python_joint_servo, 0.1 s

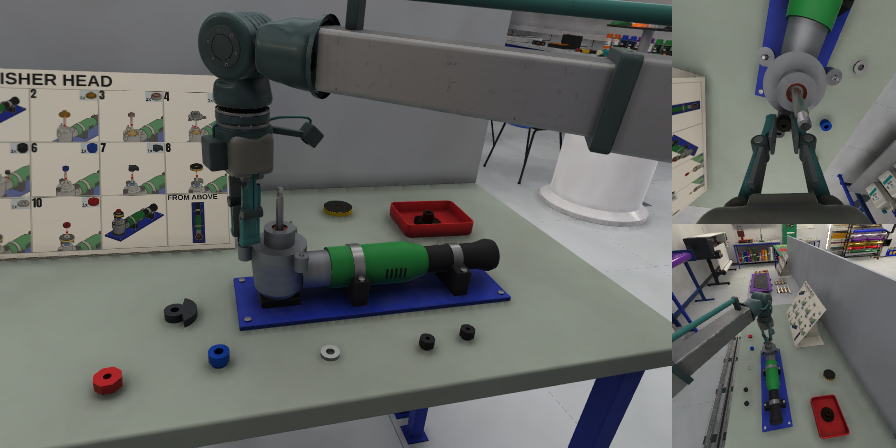R joints 37 91 242 242 0 -91 125, 808 -562 120, 0 0 -100, -32 95 0, 18. Torso joints 687. Base. Camera 846 -4 403, -25 -86 -44, -97 25 7
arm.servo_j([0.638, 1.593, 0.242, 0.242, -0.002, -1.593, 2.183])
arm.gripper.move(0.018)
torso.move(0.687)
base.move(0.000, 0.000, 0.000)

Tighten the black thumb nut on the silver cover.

arm.servo_j([0.637, 1.592, 0.242, 0.242, -0.001, -1.593, 2.768])
arm.gripper.move(0.014)
